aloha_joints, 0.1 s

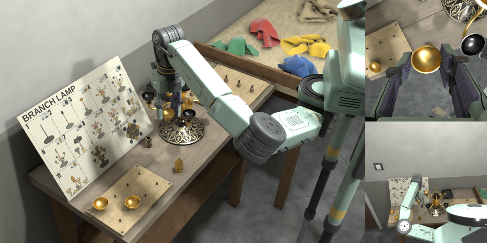R joints -67 110 69 103 66 104 2, 664 87 214, 2 0 -100, -70 -71 -1, 42. Torso joints 611. Base. Camera 405 1016 981, 17 -75 -64, -97 -24 2
[-1.178, 1.913, 1.199, 1.797, 1.149, 1.816, 0.036, 0.35, 0.611, 0.000, 0.000, 0.000]

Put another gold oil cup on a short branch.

[-1.141, 1.965, 1.114, 1.834, 1.049, 1.854, 0.014, 0.27, 0.611, 0.000, 0.000, 0.000]
